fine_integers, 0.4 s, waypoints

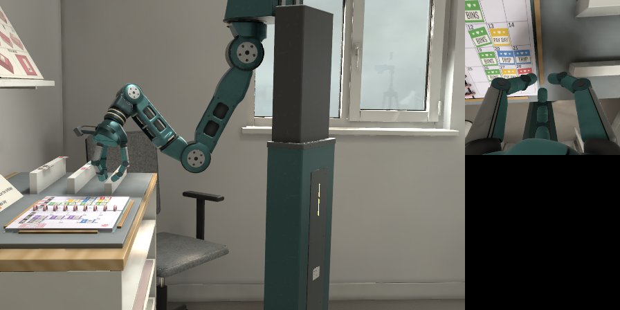R 357 296 940, 8 4 -100, 6 -100 -4, 23, tips 0 -20 152, 17 10 152, -17 10 153. Base. Camera -799 1478 1205, 52 -84 -12, -85 -53 2
35680,29580,94044,-30993,-831,-1247,2284,0,-2024,15240,1685,973,15245,-1685,973,15269,0,0,0

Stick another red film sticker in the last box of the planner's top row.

40960,21088,95044,-30006,-564,-3865,2493,0,-2103,15238,1787,1043,15252,-1786,1043,15276,-57,0,3
